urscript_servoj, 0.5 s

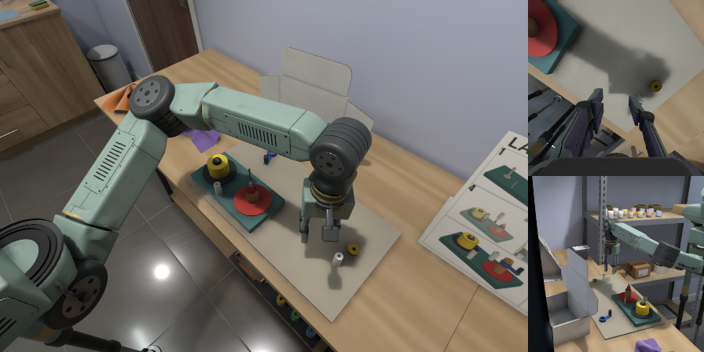R joints -12 111 80 101 68 96 60, 582 -318 107, 0 1 -100, 47 -88 -1, 42. Torso joints 554. Base. Camera 302 -387 629, 51 37 -77, 54 -84 -4
servoj([-0.2126, 1.9305, 1.3918, 1.7596, 1.1783, 1.6808, 1.0539])
rq_move(167)
set_torso([0.554])
set_base([0.000, 0.000, 0.0000])

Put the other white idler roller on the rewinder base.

servoj([-0.0515, 1.8934, 1.4661, 1.6473, 1.2425, 1.6458, 1.1084])
